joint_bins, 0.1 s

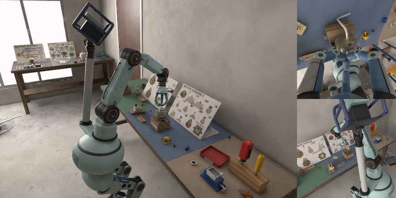R joints -6 15 100 -18 74 150, 390 -28 175, -27 -32 -91, -65 -64 42, 3, tips 0 -8 133, 8 5 133, -10 4 133. Torso joints 166. Base. Camera -481 -1025 865, 54 72 -43, 80 -60 1

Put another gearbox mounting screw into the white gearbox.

128 128 128 128 128 128 9 128 126 127 130 129 128 126 129 128 128 128 128 128
